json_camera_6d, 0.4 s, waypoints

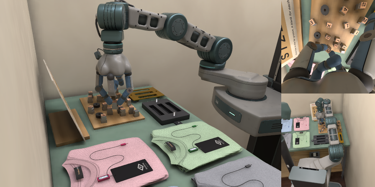R -86 22 682, -2 93 37, 100 5 -7, 13, tips 0 -16 158, 126 0 136, 0 16 157, 23 0 98. Base. Camera 353, 2 -93 -37
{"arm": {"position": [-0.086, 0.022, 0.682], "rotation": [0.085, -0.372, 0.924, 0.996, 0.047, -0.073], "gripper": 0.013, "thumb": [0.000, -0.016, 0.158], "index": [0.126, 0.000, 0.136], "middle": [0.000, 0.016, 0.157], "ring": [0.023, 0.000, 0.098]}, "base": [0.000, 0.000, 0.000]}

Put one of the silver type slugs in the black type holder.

{"arm": {"position": [-0.046, 0.006, 0.697], "rotation": [0.793, -0.252, 0.554, 0.609, 0.301, -0.734], "gripper": 0.000, "thumb": [0.000, -0.013, 0.157], "index": [0.126, 0.000, 0.136], "middle": [0.000, 0.012, 0.156], "ring": [0.023, 0.000, 0.098]}, "base": [0.000, 0.000, 0.000]}
